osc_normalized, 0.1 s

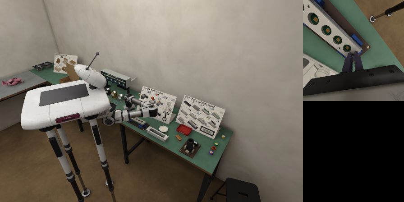R 493 272 61, 0 0 -100, -100 5 0, 8. Base. Camera 99 -1138 1247, 34 75 -57, 91 -42 0

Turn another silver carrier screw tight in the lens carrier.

[0.000, 0.000, 0.000, 0.007, -0.001, -0.337, 1.00, 0.000, 0.000, 0.000]
